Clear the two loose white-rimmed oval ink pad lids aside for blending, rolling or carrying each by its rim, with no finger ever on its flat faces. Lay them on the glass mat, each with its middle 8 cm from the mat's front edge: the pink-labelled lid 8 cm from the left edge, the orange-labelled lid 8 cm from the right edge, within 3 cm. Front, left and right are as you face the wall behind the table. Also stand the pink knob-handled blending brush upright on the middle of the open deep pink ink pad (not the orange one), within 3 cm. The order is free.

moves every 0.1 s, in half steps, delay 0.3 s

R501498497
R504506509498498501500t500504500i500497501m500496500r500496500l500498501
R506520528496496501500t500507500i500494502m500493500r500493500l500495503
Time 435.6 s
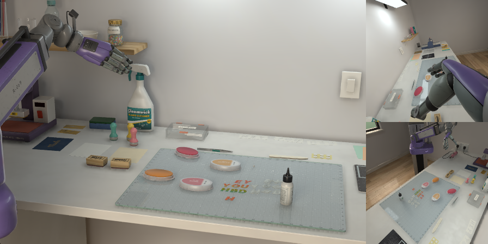C517 R444585697536563568588500453093t515490622i521603619m504605623r487605619l472601598e394565651

R511534552489486500500t500510500i500491503m500490500r500490500l500493504
R515546569480472499500t500511500i500490503m500489500r500490500l500494503
R517552579473462497500t500511500i500489502m500489500r500489500l501493503
R517556585468456495500t500511500i500489501m500489500r500489500l501492503
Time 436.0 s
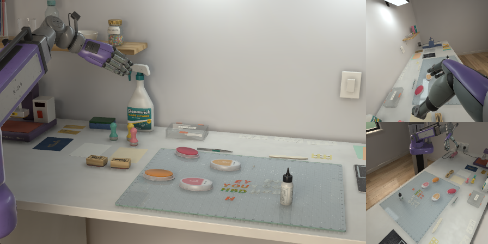C517 R444588701534565568590499456089t515495622i521599620m504600623r488600620l472598600e395566653

R518558589467454491500t500507500i500496501m500499500r500495500l500494502
R519560591468454489500t500507500i500497501m500498500r500496500l500494502
R516564588469454486500t500495500i500497500m500498500r500499500l500501500
R515566586470454483500t500497500i500497500m500495500r500497500l500499500
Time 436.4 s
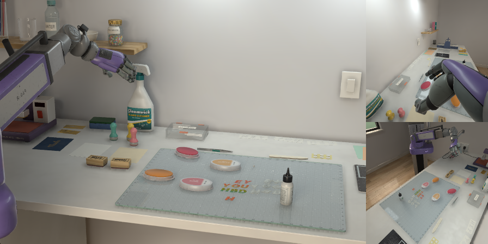C517 R447601719518578560598489484063t515508622i521586623m504587623r488587620l472589604e403572665

R514570582473454480500t500500499m500495500l500497501
R512576579474454478500t500504500i500499500r500498500l500497501
R511580570476456477500t500504500l500499500
R508580557482460479500t500508500i500497500m500497500l500499500
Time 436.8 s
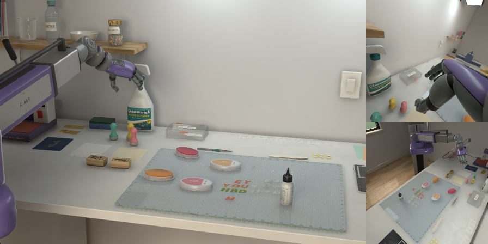C517 R450616738510589545596479520061t515508622i521583623m504584623r488584620l472587605e411581681

R504576539488472485500t501518497i500490500m500494499
R501570521495486491500t500501500i500500499m500501500
R501556508499494496500t500495500i500503500m500502500l500499500
R501536502l500501500
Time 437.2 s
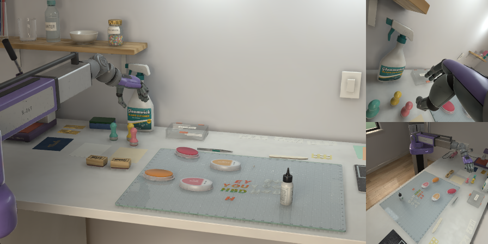C517 R453634752513594533581471551051t515515622i521581623m504581623r488583620l472584606e418594693

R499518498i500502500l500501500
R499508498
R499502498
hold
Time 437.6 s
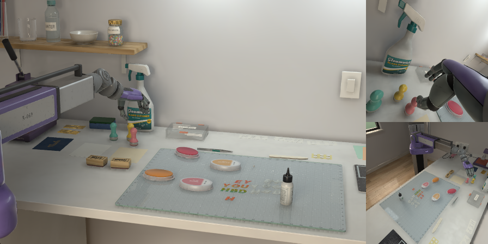C517 R453644754514594532578470555053t515514622i521582623m504582623r488583620l472584606e419605696

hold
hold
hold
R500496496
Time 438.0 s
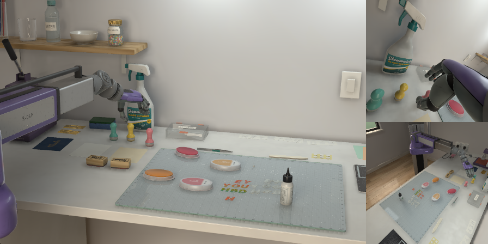C517 R453645755514594532578470555053t515513622i521582623m504582623r488583620l472584606e419606696

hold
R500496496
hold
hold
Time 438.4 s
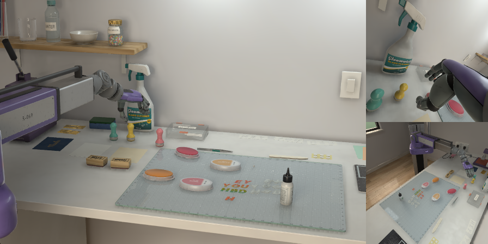C517 R453645754514594532578470555053t515513622i521582623m504582623r488583620l472584606e419606696

R503498497
R519498495499496498500
R540498493499494496500
R563496491497490493500
R575496489496486491500
R574498487496486491500
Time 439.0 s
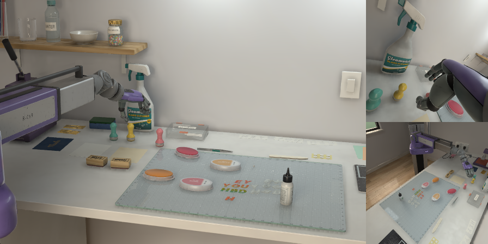C517 R455645754514594532577469556053t515513622i521582623m504582623r488583620l472584606e420606695

R562498489499488492500
R542496493500492496500
R528496494
R516496496499500498500
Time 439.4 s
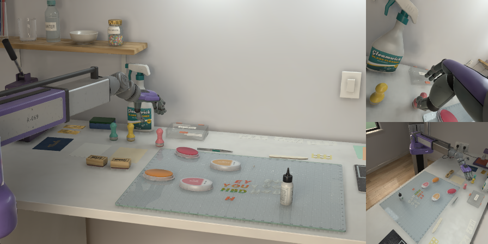C517 R469645752516594531570467564053t515513622i521582623m504582623r488583620l472584606e434607693

R507498497
hold
hold
hold
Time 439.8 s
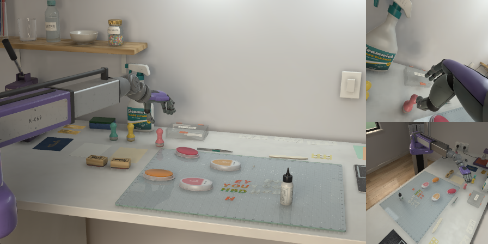C517 R476645752517593531566466566053t515513622i521582623m504582623r488583620l472584606e440607693

R499512496t500502500i500496500m500497500r500497500l500499500
R499530496t500504500r500496500l500497501
R499542496t500502500i500499500m500499500l500498501
R499544496t500506500i500497500m500499500l500497501
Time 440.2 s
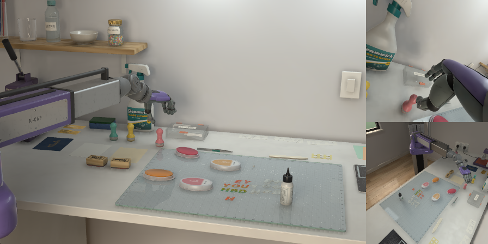C517 R477645752518593531566465566053t515513622i521582623m504582623r488583620l472584606e441607693

R499540496502498499500t500498500i500499500m500499500l500501500
R499532498t500499500i500499500m500499500l500498500
R499526498t500504500i500496500m500497500
R499516496t500499500i500501500m500499500l500499500
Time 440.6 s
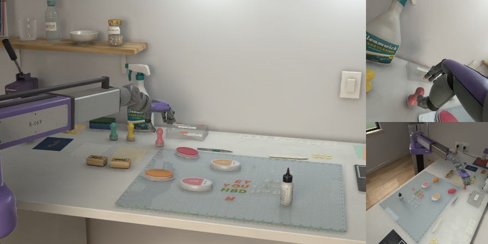C517 R477655751518593531566465566046t515517622i521578623m504579623r488579620l472581607e440614692

R499508496t499500500i499500500
Rt500499500i500502500m500501500l501498501
Ri500501500
Rl500499500
